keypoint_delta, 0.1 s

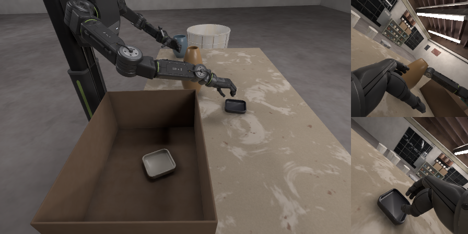R 237 485 791, 37 93 8, 93 -37 0, 23, tips 13 22 104, 17 57 106, 3 57 106, -11 58 102, -23 59 92. L -40 356 1130, -18 9 -98, -98 -2 18, 81, tips 13 10 103, 18 -89 104, 3 -89 105, -11 -90 102, -24 -88 86. Camera 572, -2 62 79, 100 4 0

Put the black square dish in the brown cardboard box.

R500511500496501500504498500t500500500r500500500l500500500 L500501500499499501499499500
